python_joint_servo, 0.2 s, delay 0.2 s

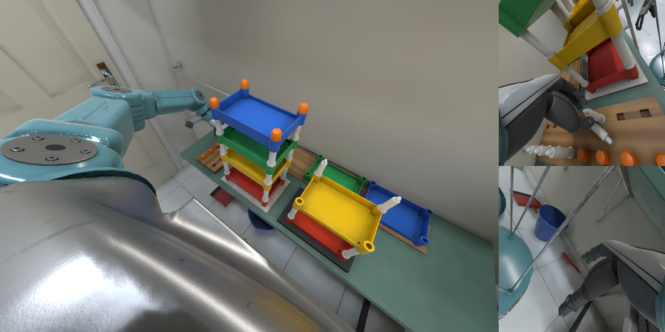R joints -16 30 -54 66 -90 -23 119, 129 -223 600, 4 -4 -100, 92 38 2, 96, tips 15 -12 123, 21 106 124, 4 106 125. L joints 59 63 -80 55 132 -60 -94, 455 461 912, 1 -2 -100, -44 90 -2, 28, tips 15 -25 124, 21 -68 125, 4 -68 125. Torso joints 410. Base. Head 38 53. Camera 95 46 1458, 47 37 -80, 62 -79 0
right.servo_j([-0.280, 0.519, -0.935, 1.154, -1.564, -0.405, 2.072])
right.gripper.move(0.096)
right.move_thumb(0.015, -0.012, 0.123)
right.move_index(0.021, 0.106, 0.124)
right.move_middle(0.004, 0.106, 0.125)
left.servo_j([1.033, 1.103, -1.388, 0.965, 2.307, -1.052, -1.638])
left.gripper.move(0.028)
left.move_thumb(0.015, -0.025, 0.124)
left.move_index(0.021, -0.068, 0.125)
left.move_middle(0.004, -0.068, 0.125)
torso.move(0.410)
base.move(0.000, 0.000, 0.000)
head.move(0.666, 0.928)

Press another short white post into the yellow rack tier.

right.servo_j([-0.279, 0.519, -0.935, 1.153, -1.565, -0.406, 2.074])
left.servo_j([0.982, 0.971, -1.420, 0.749, 2.378, -1.066, -1.796])
left.gripper.move(0.017)
left.move_thumb(0.015, -0.029, 0.124)
left.move_index(0.021, -0.061, 0.125)
left.move_middle(0.004, -0.060, 0.125)
